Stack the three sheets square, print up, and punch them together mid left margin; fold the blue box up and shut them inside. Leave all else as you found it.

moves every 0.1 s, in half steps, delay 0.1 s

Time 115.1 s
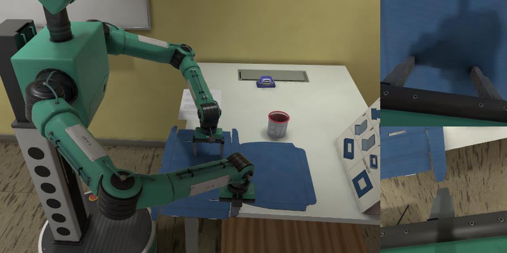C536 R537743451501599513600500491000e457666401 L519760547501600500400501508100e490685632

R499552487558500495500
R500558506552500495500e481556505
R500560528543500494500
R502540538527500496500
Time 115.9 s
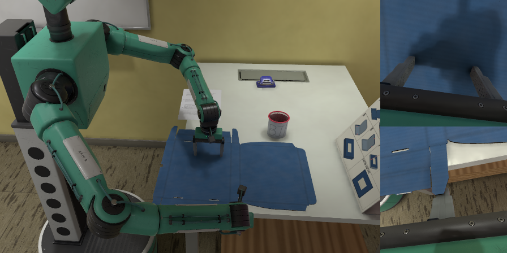C536 R537758457506581559600500491000e449683401 L519760547501600500400501508100e490685632

R503474525
R505458532493500501500
R504448545485500500500
R506450556476500501500e536460512
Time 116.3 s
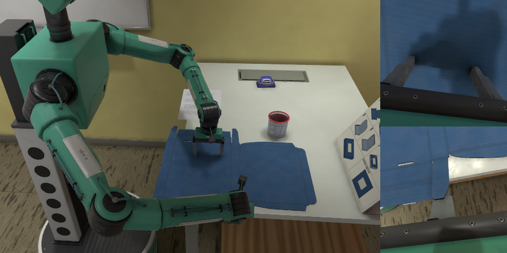C536 R538752462505583556600500491000e450681401 L519760547501600500400501508100e490685632

R506460561469500503500e549456524
R506468565464500505500
R506480567462500504500
R507492569462500504500
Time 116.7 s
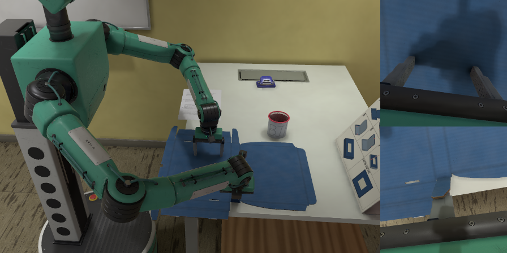C536 R539744475504594535600500491000e459673405 L519760547501600500400501508100e490685632

R508500566466500504500
R505502543480502503500
hold
R498500499498500499500
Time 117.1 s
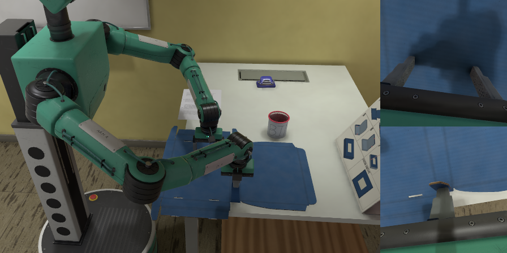C536 R540744485502599516599500490000e470669416 L519760547501600500400501508100e490685632

hold
hold
hold
hold
R499500502
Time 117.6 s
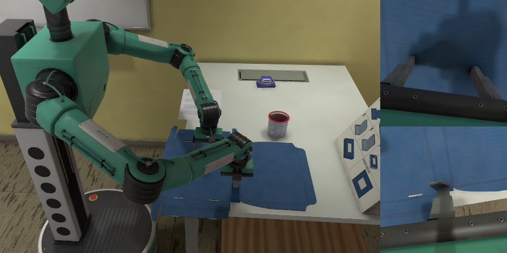C536 R540744485502599516600499490000e470669416 L519760547501600500400501508100e490685632

hold
hold
R499500502
hold
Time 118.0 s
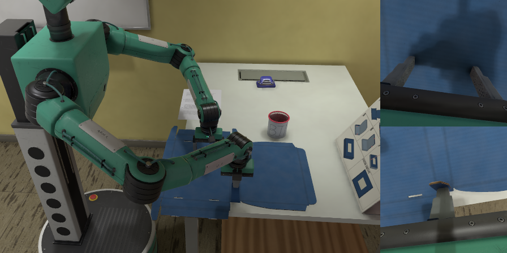C536 R540745485502599516600499490000e470669416 L519760547501600500400501508100e490685632

hold
hold
R502512529490500503500e528498537
R504526555480500503500
R507536569477500504500
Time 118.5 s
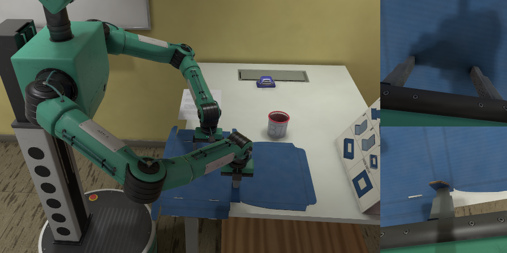C536 R540746487501599514599500490000e472669419 L519760547501600500400501508100e490685632

R505538558480500503500
R501526535
R500504511
R499466487
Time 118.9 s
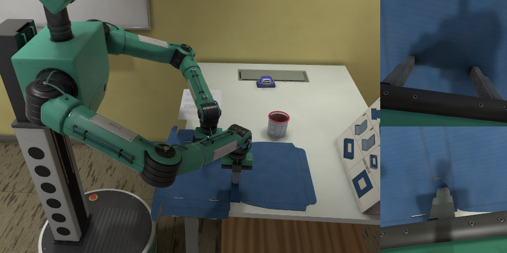C536 R542753499500600500600500490000e480672433 L519760547501600500400501508100e490685632

R497434475 L497508503501500503460
R496418466e493454465 L500474506501500503460
R494418465 L507436516499500502460
R493416463 L531426540498500499474
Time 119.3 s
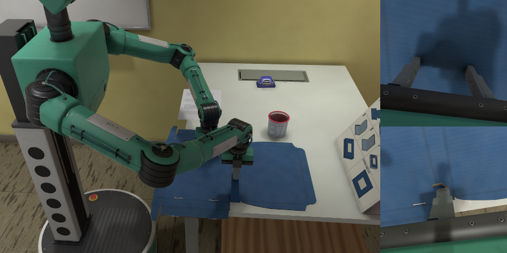C536 R541742494500600500600500490000e479666427 L519759547500600500400500508070e490684632

R487422469500500500540 L547448566500500500500
R462452504500500500540 L559470579e491470544
R431486544500500500540 L562480583e491472539
R414504565500500500540 L564482583
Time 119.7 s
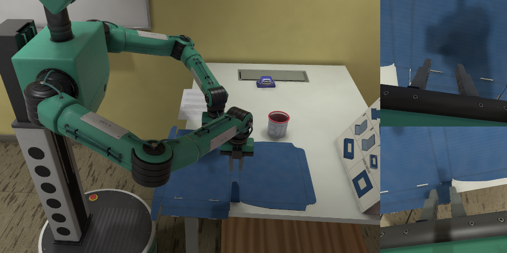C536 R538727489500600500600500490032e475658420 L527747559500600500400500508044e489677641

R412506569499500502540e506506511 L564482583500502500500
R416512570499500502529e512510520 L562482583
R423522570e515518527 L564482583
R437544572e518532537 L562482583
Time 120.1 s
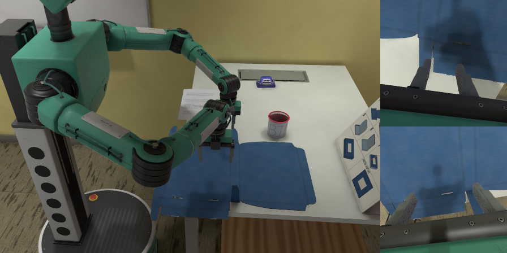C536 R520729503500600500600500490100e476659421 L541744577500600500400500509044e486672649

R450562571e521540549 L560484578
R462576569 L536490549
R469580563
R476586551 L498496499501502498500
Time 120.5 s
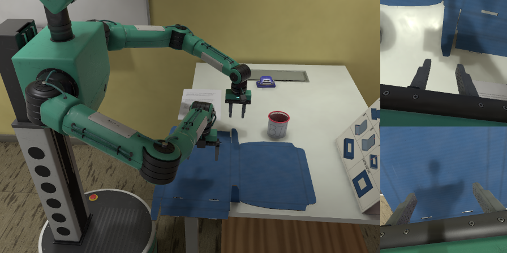C536 R509741518500600499600500490100e480667431 L553741592499600500400499509044e485670652

R480586535
R488558519
hold
hold
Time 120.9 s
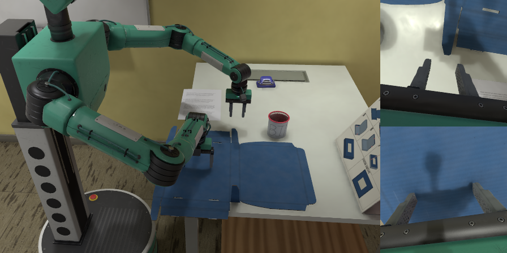C536 R505757526500600499600500490100e481678439 L553741592500600500401500510044e485670653

hold
hold
hold
R497498497 L497498497
hold
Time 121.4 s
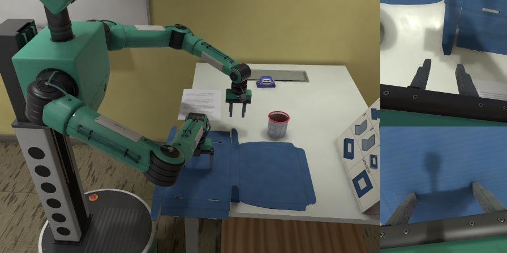C536 R505757526500600500600500490100e481678439 L553741592500600500401500510044e485670653

hold
hold
R498508499 L494530498
R498518499 L493564497
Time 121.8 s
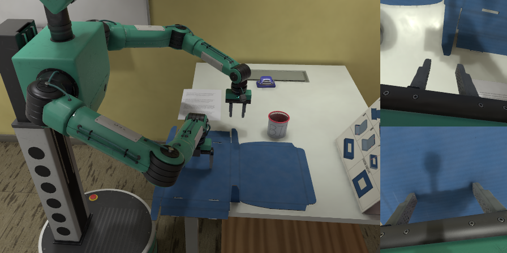C536 R505757526500600500600500490100e481678439 L552741591500600500401500510044e485670653

R498524499 L491582496500498500500
R498522499e500506506 L493574495
R496518499 L493552497
R496518499501500498500 L496530499
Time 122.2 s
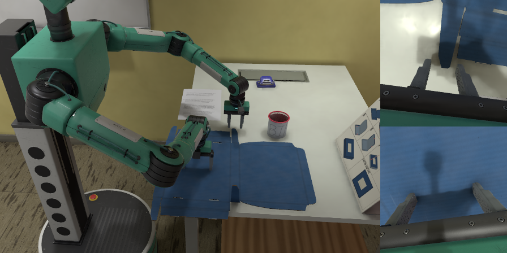C536 R505760526499600500600501490100e481679440 L551757591500600500400500509044e484677650

L500518500
L500514500
L498508499
L498504499500500500496
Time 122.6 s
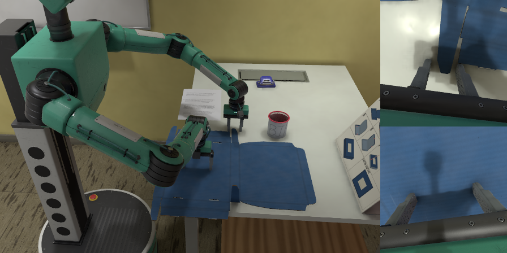C536 R505760526499600500600501490100e481678440 L551761591500600500400500509044e484679649

hold
hold
L498504499499500502496
hold
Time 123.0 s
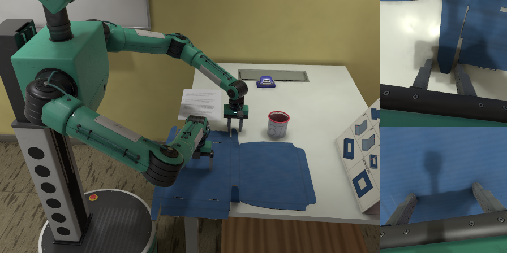C536 R505760526499600500600501490100e481678440 L551761591501600500400501509036e484679649

L496504499500500500496
hold
L496504499499500502496
hold
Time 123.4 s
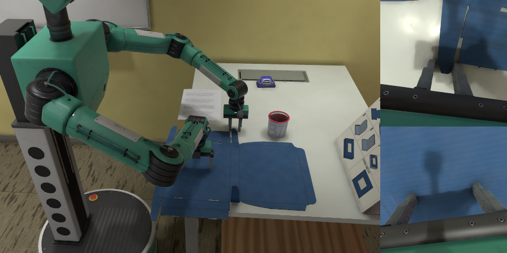C536 R505760526499600500600501490100e481678440 L551761591501600500400501509028e484679649

L498504499499500502496
hold
L498504499500500500496
hold
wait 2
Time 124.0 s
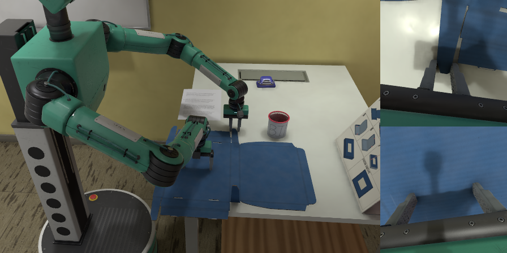C536 R505760526499600500600501490100e481679440 L551761591501600500400501509025e484679649

hold
L498502499
L498496499504502501500
L497480497522502500500e523480475
L499460493542502497500
L499448487553502495500
L497446481552502495500
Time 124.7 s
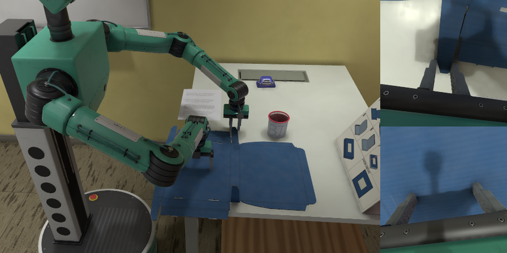C536 R505760526499600500600501490100e481679439 L551757591501599515400500509025e488676644

L497446475547502495500
L495446468543502495500
L496450462534502496500
L495456459522502498515
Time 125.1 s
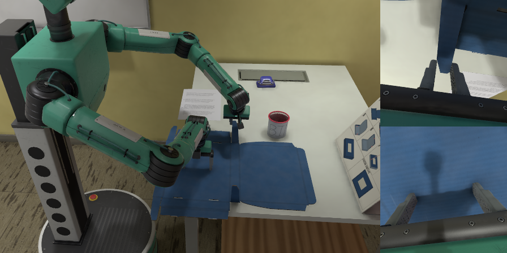C536 R505760526499600500600501490100e481679440 L550747587505587550400500509025e496670630

L496472473511500500500
L498488488503500499500
hold
hold
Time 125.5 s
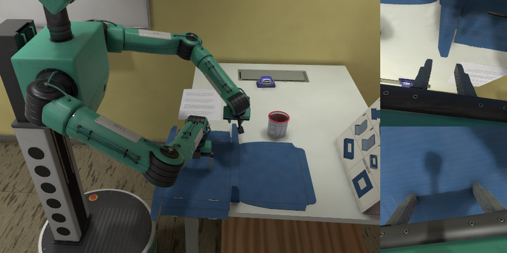C536 R505760526499600500600501490100e481679440 L550741581505581559400500509040e498668622

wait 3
L500500500
hold
L499500502
hold
hold
